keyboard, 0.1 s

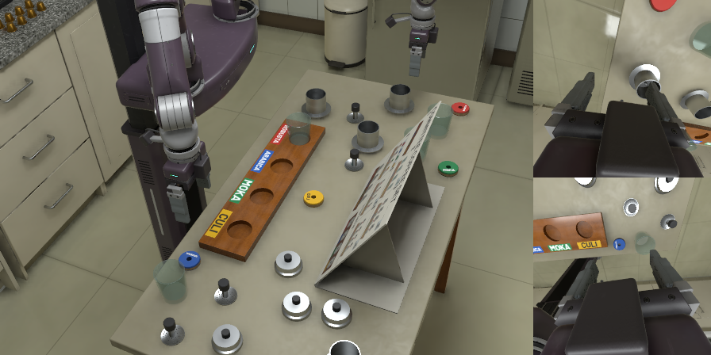R -212 889 922, 0 100 0, -34 0 -94, 94. L 375 1023 1590, 0 100 0, -34 0 -94, 94. Base. Camera 1137, -5 67 74, 100 7 0

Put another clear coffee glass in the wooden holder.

B 4 7 -3.2
